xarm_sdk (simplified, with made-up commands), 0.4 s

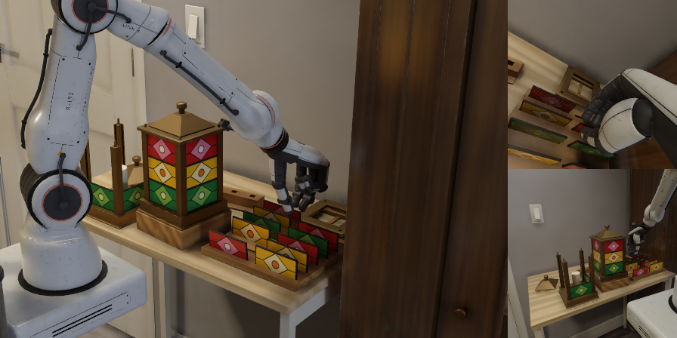R 584 -144 113, 6 0 -100, 100 -8 6, 10, tips 21 51 176, 34 82 178, 9 82 178, -14 57 94, -30 56 84. Base. Camera -649 -1172 850, 68 63 -38, 69 -73 1
arm.set_servo_cartesian([583.5, -144.1, 113.4, 176.8, -0.2, 85.7])
arm.set_gripper_position(61)
arm.move_thumb(21.5, 50.7, 176.3)
arm.move_index(33.5, 81.7, 177.8)
arm.move_middle(9.0, 81.9, 177.6)
arm.move_ring(-13.7, 57.0, 94.1)
arm.move_little(-29.9, 55.9, 84.4)
base.move(0.0, 0.0, 0.0)

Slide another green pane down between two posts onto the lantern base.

arm.set_servo_cartesian([567.6, -173.2, 96.0, 176.2, -0.2, 94.2])
arm.set_gripper_position(64)
arm.move_thumb(21.3, 50.2, 176.5)
arm.move_index(33.2, 81.8, 178.0)
arm.move_middle(9.0, 82.5, 177.8)
arm.move_ring(-14.3, 56.9, 93.9)
arm.move_little(-30.2, 56.0, 84.8)
